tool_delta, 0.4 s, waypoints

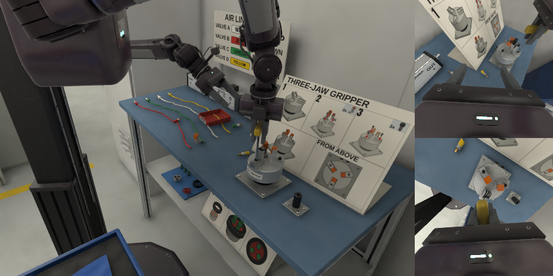R 144 405 674, 0 100 0, 94 0 -35, 17. L 78 376 884, 71 61 -35, -45 0 -90, 80. Base. Camera 581, 0 51 86, 100 0 0

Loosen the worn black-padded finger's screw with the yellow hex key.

R500500502499501402483 L500500500500500500500 B500500500
